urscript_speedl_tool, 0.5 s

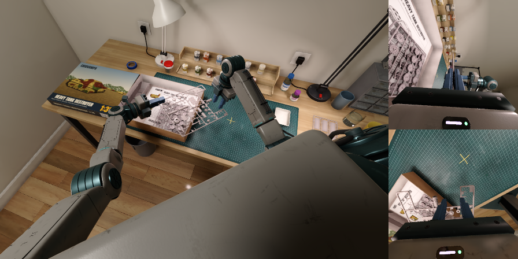R 111 661 560, -17 99 -2, 55 8 -83, 32. L -152 656 574, 82 15 56, 16 -99 3, 4. Camera 828, 0 85 53, 100 0 0

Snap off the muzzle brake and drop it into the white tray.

speedl(in_tool([0.005, -0.075, 0.000, 0.00, 0.00, 0.00]), a=5) # right
rq_move(182) # right
speedl(in_tool([0.000, -0.001, 0.001, 0.00, 0.00, 0.00]), a=5) # left
rq_move(255) # left
